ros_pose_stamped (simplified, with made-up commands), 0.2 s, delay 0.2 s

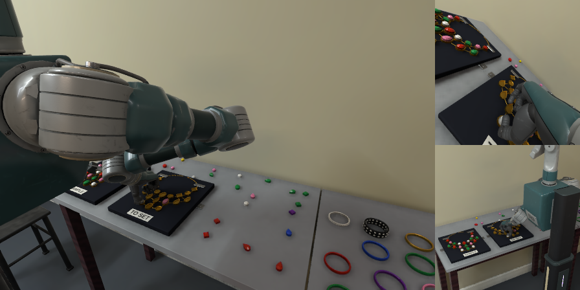R 344 93 28, 7 2 -100, 96 25 7, 15, tips 17 26 105, 17 68 108, 6 43 74, -10 41 66, -22 39 59. Base. Camera -107 -435 491, 82 43 -39, 45 -89 -3
pose: {position: {x: 0.3435, y: 0.0932, z: 0.0279}, orientation: {x: 0.610, y: 0.792, z: 0.030, w: 0.021}}
gripper: {position: 0.0148}
thumb: {thumb_x: 0.0168, thumb_y: 0.0261, thumb_z: 0.1053}
index: {index_x: 0.0170, index_y: 0.0684, index_z: 0.1082}
middle: {middle_x: 0.0064, middle_y: 0.0434, middle_z: 0.0740}
ring: {ring_x: -0.0097, ring_y: 0.0405, ring_z: 0.0655}
little: {little_x: -0.0217, little_y: 0.0392, little_z: 0.0595}
base: {forward: 0.0000, left: 0.0000, turn_left: 0.000}

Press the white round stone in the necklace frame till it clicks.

pose: {position: {x: 0.3436, y: 0.0930, z: 0.0173}, orientation: {x: 0.610, y: 0.791, z: 0.029, w: 0.021}}
gripper: {position: 0.0153}
thumb: {thumb_x: 0.0170, thumb_y: 0.0254, thumb_z: 0.1082}
middle: {middle_x: 0.0064, middle_y: 0.0435, middle_z: 0.0736}
ring: {ring_x: -0.0098, ring_y: 0.0405, ring_z: 0.0657}
little: {little_x: -0.0215, little_y: 0.0392, little_z: 0.0595}
base: {forward: 0.0000, left: -0.0001, turn_left: 0.000}
